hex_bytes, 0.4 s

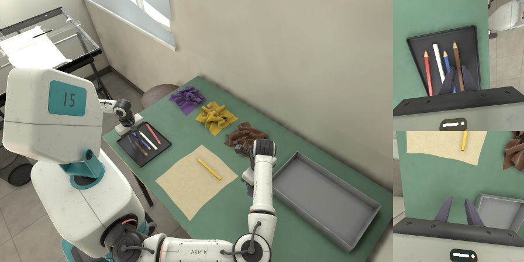R 157 893 455, 0 100 0, 73 0 68, 40. L -376 998 785, 0 100 0, -75 0 -66, 22. Base. Camera 1025, -6 76 65, 100 7 0

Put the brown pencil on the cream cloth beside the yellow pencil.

800800800800800800B0080080286D800800800D34800800800
